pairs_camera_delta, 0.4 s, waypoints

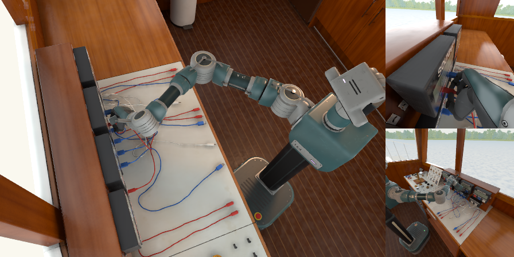R -314 -11 1093, -58 51 63, -30 -86 41, 0, tips 15 39 104, 18 61 108, 6 45 63, -10 43 57, -22 41 51. Base. Camera 1985, 8 -46 -89

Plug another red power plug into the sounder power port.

position x=+1 y=-3 z=+2 rotation rx=+0.0 ry=+0.0 rz=-0.1 thumb thumb_x=+0 thumb_y=-1 thumb_z=+0 index index_x=+0 index_y=+1 index_z=+0 middle middle_x=+0 middle_y=+0 middle_z=+1 ring ring_x=+0 ring_y=+0 ring_z=+1 little little_x=+0 little_y=+0 little_z=+0 | base forward=+0 left=+0 turn_left=+0.1
